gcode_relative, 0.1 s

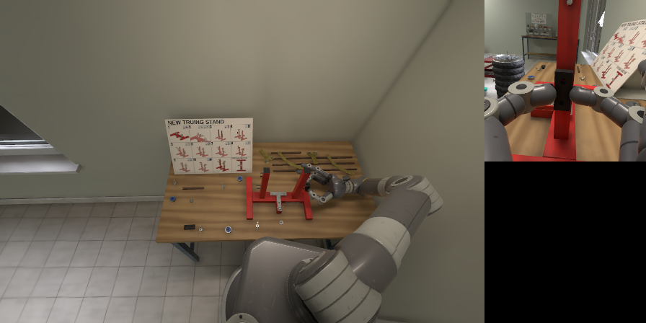R 486 -23 133, -27 96 11, 96 27 1, 15, tips 0 -23 158, 30 95 176, 0 15 159, -30 95 176. Base. Camera 9 172 980, 54 12 -83, 22 -98 0

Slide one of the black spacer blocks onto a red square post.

G91 G1 X-0.1 Y1.6 Z0.0 A0.0 B0.0 C0.0 S0.0
